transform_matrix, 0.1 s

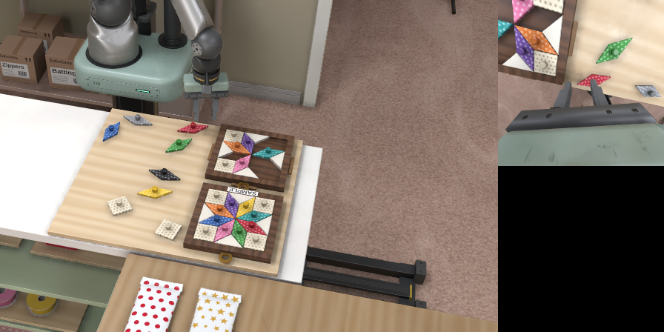R 286 330 77, 1 1 -100, 32 -95 0, 36. Camera 1719 621 1265, -73 -8 -68, -17 98 7
matrix: 0.948 0.318 0.006 0.286 0.318 -0.948 0.007 0.330 0.008 -0.005 -1.000 0.077; gripper: 0.036

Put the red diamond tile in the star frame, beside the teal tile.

matrix: 0.909 0.416 -0.003 0.282 0.416 -0.909 0.006 0.303 0.000 -0.007 -1.000 0.067
